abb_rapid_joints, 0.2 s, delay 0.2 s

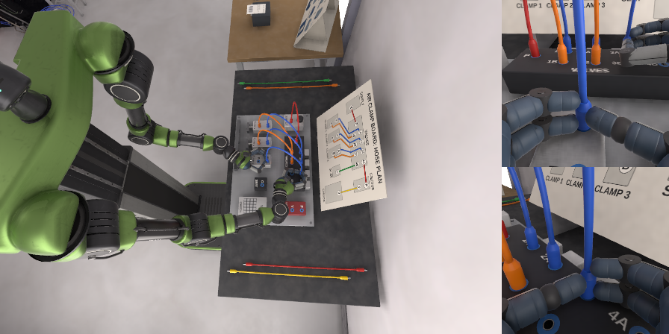R joints -17 16 56 81 -67 -9, 620 114 894, 68 69 -23, 73 -68 12, 4, tips 0 -8 127, 12 12 131, -12 13 132. L joints -1 -29 101 89 -34 -5, 464 169 889, 96 9 -26, 6 -99 -11, 4, tips 0 9 127, 12 -13 131, -12 -13 132. Torso joints 700. Base. Camera 531 -259 2014, -12 33 -94, 99 5 -11
T_ROB_R: MoveAbsJ [-16.8,16.4,56.4,80.8,-66.9,-9.4], vmax, fine, tool0;
T_ROB_R: g_MoveTo 3.6;
T_ROB_R: Set_thumb [0.0,-8.0,127.1];
T_ROB_R: Set_index [11.5,12.3,131.1];
T_ROB_R: Set_middle [-11.5,13.2,132.2];
T_ROB_L: MoveAbsJ [-0.5,-29.2,101.2,89.1,-34.3,-4.6], vmax, fine, tool0;
T_ROB_L: g_MoveTo 4.2;
T_ROB_L: Set_thumb [0.0,8.7,127.2];
T_ROB_L: Set_index [11.5,-12.6,131.2];
T_ROB_L: Set_middle [-11.5,-12.6,132.1];
Set_torso [699.8];
Set_base [0.0,0.0,0.0];

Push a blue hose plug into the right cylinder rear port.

T_ROB_R: MoveAbsJ [-16.8,15.8,57.6,80.6,-66.9,-8.8], vmax, fine, tool0;
T_ROB_R: g_MoveTo 0.0;
T_ROB_R: Set_thumb [0.0,2.3,120.5];
T_ROB_R: Set_index [11.5,1.7,125.1];
T_ROB_R: Set_middle [-11.5,0.2,124.2];
T_ROB_L: MoveAbsJ [-0.7,-29.5,101.7,89.0,-34.1,-4.6], vmax, fine, tool0;
T_ROB_L: g_MoveTo 0.0;
T_ROB_L: Set_thumb [0.0,-1.6,121.0];
T_ROB_L: Set_index [11.5,-1.9,125.5];
T_ROB_L: Set_middle [-11.5,-0.9,125.5];
